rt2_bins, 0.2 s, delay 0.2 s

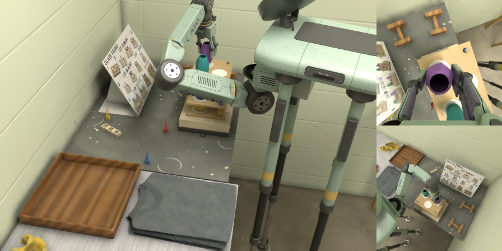R 524 -195 293, -3 -24 -97, -100 9 1, 52. Base. Camera -119 1433 1158, 33 -74 -59, -91 -42 3

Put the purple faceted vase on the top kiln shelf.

0 128 128 125 128 128 128 160 128 128 128
